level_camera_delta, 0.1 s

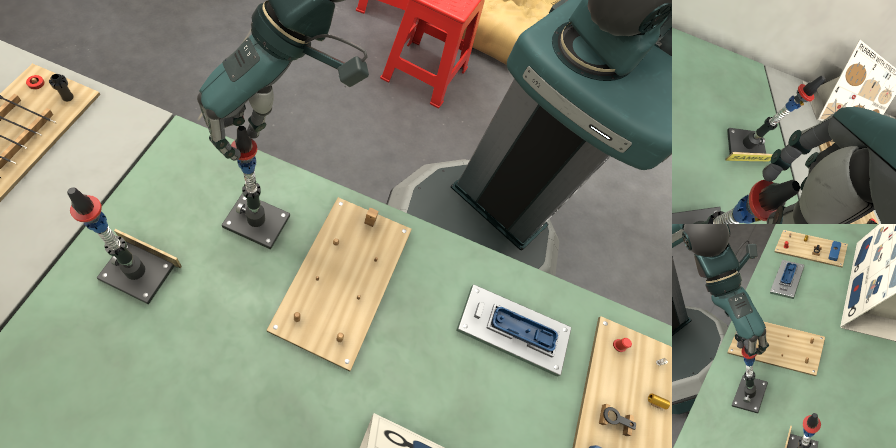R -81 496 372, 0 100 0, -92 0 -40, 7, tips 3 32 125, 27 63 126, 6 45 69. Camera 718, 6 89 46, 100 -7 0

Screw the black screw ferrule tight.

R500500500500500500493t502510499i499491498m500500499
